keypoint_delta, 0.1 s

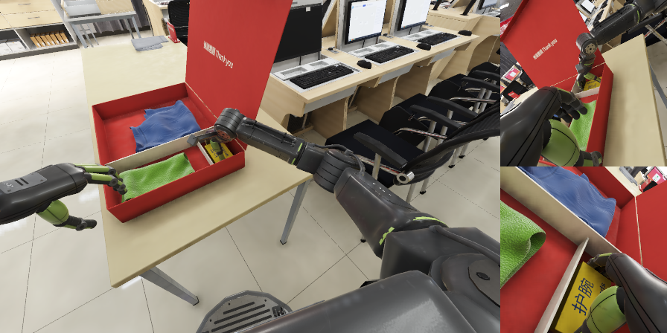R -123 504 504, -1 100 0, -52 -1 85, 96, tips 14 -13 122, 21 109 122, 5 109 123, -12 108 121, -28 103 103. L -277 325 187, 11 97 22, -46 25 -85, 59, tips 15 -10 125, 21 -84 126, 4 -84 125, -12 -85 121, -27 -87 109. Base. Head -16 49. Camera 522, 0 75 66, 100 0 0

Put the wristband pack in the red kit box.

R500500500498500504502500496t500501500i500499500m500499500r500499500l500500500 L500500500498501496502499504t500500500i500500500m500500500r500499500l500499500 B500500500
